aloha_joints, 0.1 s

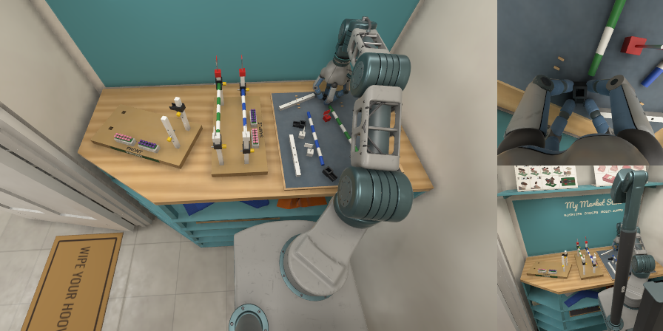R joints 44 -35 57 51 1 71 -85, 695 -203 26, 1 -1 -100, 26 96 0, 33, tips 0 -27 157, 27 0 157, 0 24 157, -26 0 157. Torso joints 578. Base. Camera 7 160 673, 50 -3 -87, -5 -100 0
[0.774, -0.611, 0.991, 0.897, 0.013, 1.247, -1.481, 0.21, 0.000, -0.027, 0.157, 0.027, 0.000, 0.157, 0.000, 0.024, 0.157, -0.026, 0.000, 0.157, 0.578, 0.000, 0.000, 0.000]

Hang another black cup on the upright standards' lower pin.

[0.772, -0.608, 0.985, 0.895, 0.014, 1.256, -1.482, 0.11, 0.000, -0.023, 0.156, 0.021, 0.000, 0.155, 0.000, 0.020, 0.155, -0.021, 0.000, 0.155, 0.578, 0.000, 0.000, 0.000]
